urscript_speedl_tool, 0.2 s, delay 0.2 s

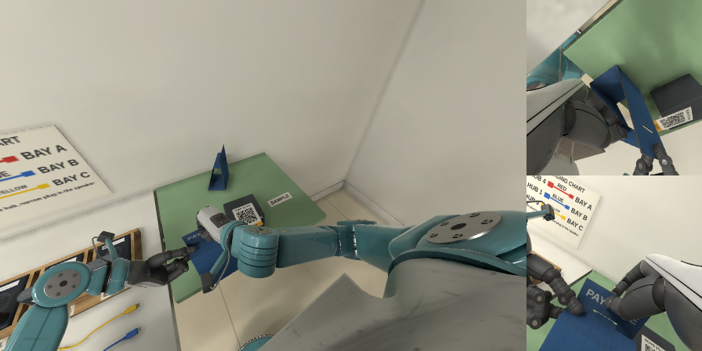R -159 429 237, -44 88 16, -51 -39 77, 0, tips 17 51 121, 16 61 125, 7 45 63. L -185 458 199, 83 0 55, -13 -97 21, 0, tips 16 -41 124, 17 -51 125, 6 -45 62. Base. Camera 592, 0 68 73, 100 0 0

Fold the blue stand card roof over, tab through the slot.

speedl(in_tool([0.000, 0.000, 0.000, 0.00, 0.00, 0.00]), a=5) # right
rq_move(255) # right
set_thumb([-0.006, -0.008, 0.004]) # right
set_index([-0.004, -0.005, -0.006]) # right
set_middle([0.000, 0.000, 0.000]) # right
speedl(in_tool([0.003, -0.001, 0.000, -0.02, 0.00, 0.00]), a=5) # left
rq_move(254) # left
set_thumb([0.000, 0.000, 0.000]) # left
set_index([0.000, 0.000, 0.000]) # left
set_middle([0.000, 0.000, 0.000]) # left
set_base([0.000, 0.000, 0.00])
